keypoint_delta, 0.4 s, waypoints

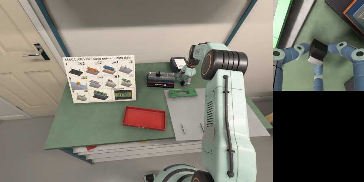R 353 667 611, 0 100 -1, -8 1 100, 39, tips 0 -27 147, 24 14 146, -24 14 147. Base. Head -5 52. Camera 700, 0 79 62, 100 0 0

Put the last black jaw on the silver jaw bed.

R501503500497500526501500475t500506499i493495499m506497499 B500500500
